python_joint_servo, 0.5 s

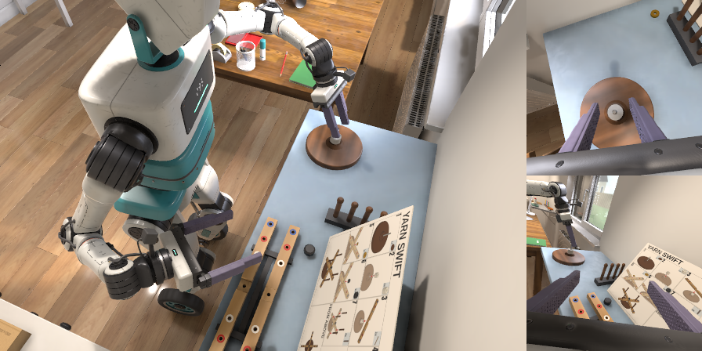R joints -33 7 57 144 -73 79 -63, 309 -264 1049, 75 64 -19, 66 -72 19, 128. L joints 55 56 -55 118 -119 82 33, 501 225 938, 40 -15 -90, -35 -94 0, 56. Torso joints 384. Base. Camera 435 -624 1810, -12 57 -81, 98 22 1
right.servo_j([-0.571, 0.126, 0.998, 2.512, -1.282, 1.372, -1.100])
right.gripper.move(0.128)
left.servo_j([0.958, 0.976, -0.953, 2.053, -2.069, 1.429, 0.580])
left.gripper.move(0.056)
torso.move(0.384)
base.move(0.000, 0.000, 0.000)

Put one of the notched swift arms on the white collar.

right.servo_j([-0.571, 0.126, 0.998, 2.513, -1.281, 1.372, -1.100])
left.servo_j([1.058, 0.806, -0.976, 2.103, -2.027, 1.556, 0.581])
left.gripper.move(0.053)
